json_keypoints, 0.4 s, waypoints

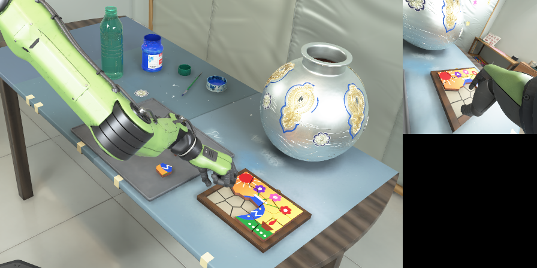R 300 -577 71, 17 -13 -98, 18 -97 16, 28, tips 15 17 124, 15 77 125, 6 43 74, -10 40 66. Base. Camera -675 -809 932, 78 24 -58, 34 -94 8
{"arm": {"points": [279.1, -562.1, 188.3, 295.6, -554.0, 67.3, 304.1, -600.6, 74.9], "thumb": [15.2, 17.1, 124.3], "index": [15.4, 76.7, 125.3], "middle": [6.3, 43.4, 74.3], "ring": [-10.4, 40.4, 65.9]}, "base": [0.0, 0.0, 0.000]}

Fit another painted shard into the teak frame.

{"arm": {"points": [306.9, -492.6, 186.2, 344.7, -485.5, 70.0, 324.7, -529.0, 70.7], "thumb": [15.3, 16.9, 124.3], "middle": [6.3, 43.4, 74.1], "ring": [-10.0, 40.5, 65.3]}}
